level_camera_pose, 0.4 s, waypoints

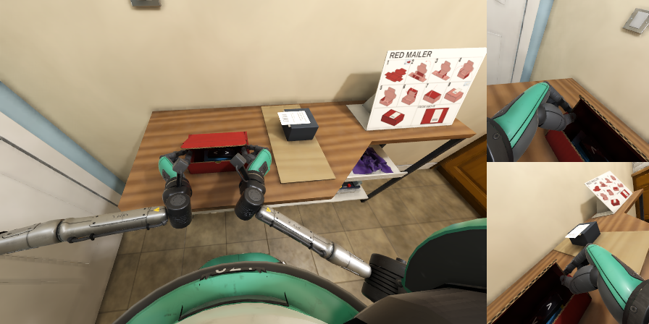R 16 413 354, -43 41 80, 85 -10 51, 0, tips 16 37 124, 17 51 126, 6 45 63, -10 43 56, -22 42 51. L -182 414 333, 26 41 87, 94 10 -33, 0, tips 17 -38 125, 17 -51 126, 6 -45 62, -10 -43 56, -22 -42 51. Base. Head -6 49. Camera 1327, 1 81 59, 100 -1 0
R504603338457541580585490551000t500500500i500500500m500500500r500500500l500500500 L454604333526541587594510467000t500500500i500500500m500500500r500500500l500500500 B500500500 E500500

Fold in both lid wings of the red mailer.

R504602339454543578584490554000t500499500i500501500l501499501 L454602334528543586593510465000t500501500i500499500
